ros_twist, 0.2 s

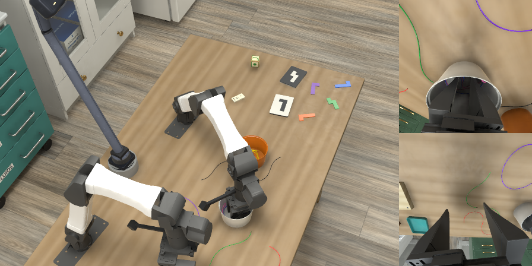R 376 -244 929, 5 1 -100, -38 93 -1, 75. L 421 16 821, 0 0 -100, -75 66 0, 26. Camera 928 -766 2318, -39 52 -76, 84 54 -7

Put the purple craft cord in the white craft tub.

right_twist: {linear: {x: 0.000, y: 0.000, z: 0.000}, angular: {x: 0.00, y: 0.00, z: 0.00}}
right_gripper: {position: 0.075}
left_twist: {linear: {x: 0.007, y: -0.003, z: 0.072}, angular: {x: 0.00, y: -0.02, z: 0.01}}
left_gripper: {position: 0.026}
